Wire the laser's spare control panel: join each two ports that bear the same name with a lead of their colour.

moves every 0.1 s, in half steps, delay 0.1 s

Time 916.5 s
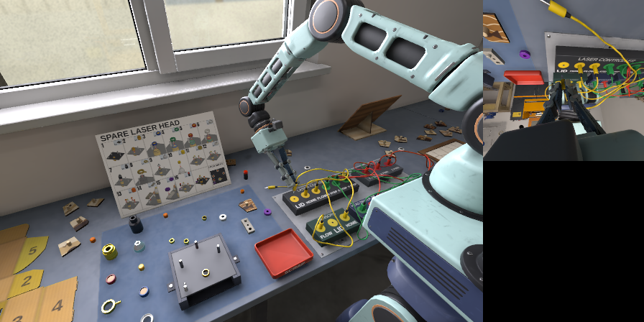C535 R537622399542565437577511563010e551514402

R500514500504508491500
R500506500
hold
hold
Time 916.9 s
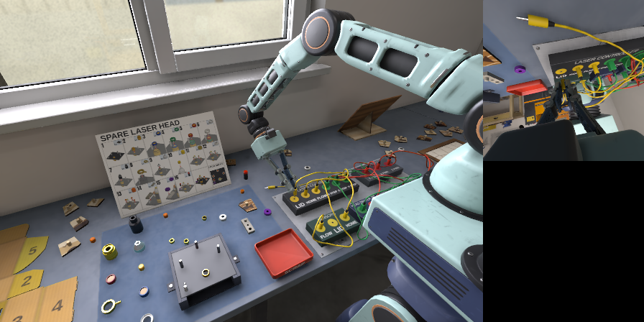C535 R537626399544563435583499556010e549519402

R500500500
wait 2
R502504501
R502508501
R502510501
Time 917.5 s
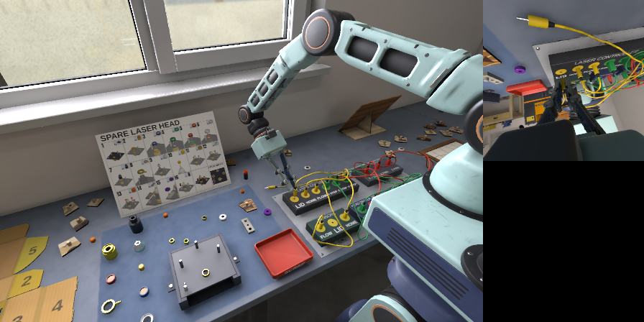C535 R537627399544563436583500556010e549519402

R500510500
R500510500
R500510500
R502512501
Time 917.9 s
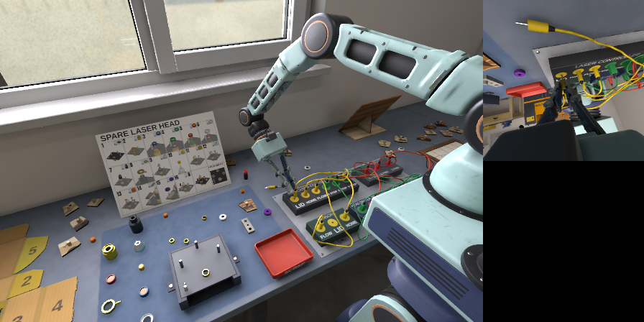C535 R537629399544562435583500556010e549521402

R502514501
R502516501
R503514500
R503516500
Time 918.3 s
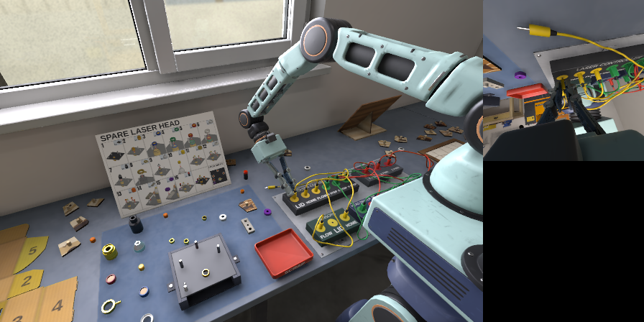C535 R537630399544562435583500556010e548523402

R503520500
R503522500
R503524500
R503524500
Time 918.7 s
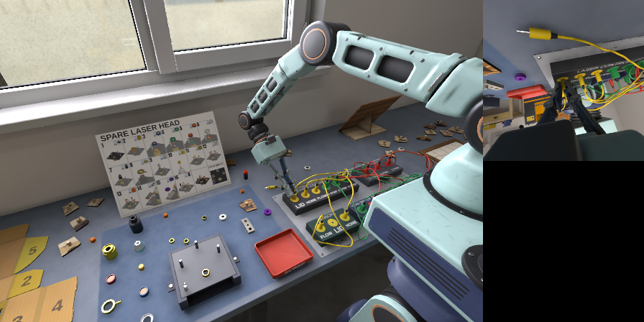C535 R537632399544562435583500556010e548525403

R503528500
R503534500
R500502500502500501500
R500502500503500502500
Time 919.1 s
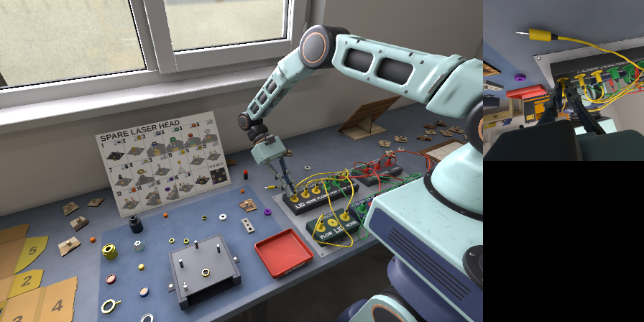C535 R537632399544560434583500556010e548527403

hold
hold
hold
hold
R502500501504500501500
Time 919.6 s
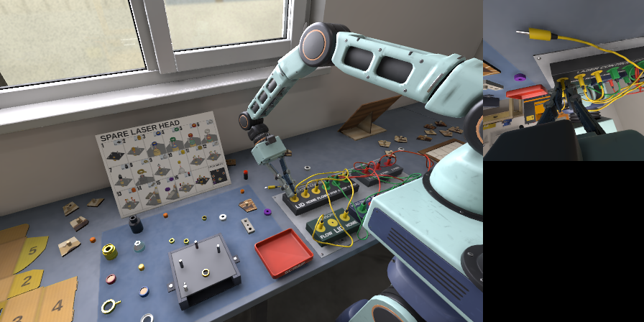C535 R537632399544561434583501556009e548525403

R502498501
hold
hold
R502498501500500500514
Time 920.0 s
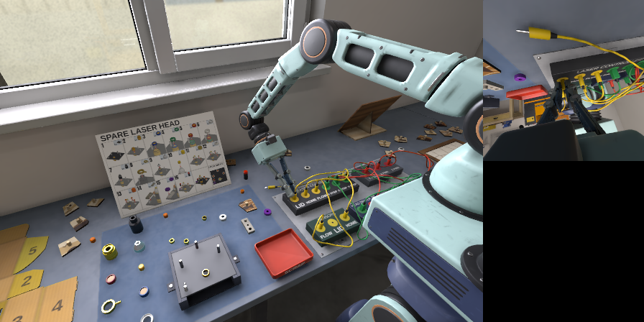C535 R537632399543563435583500556009e548524402

hold
hold
hold
hold
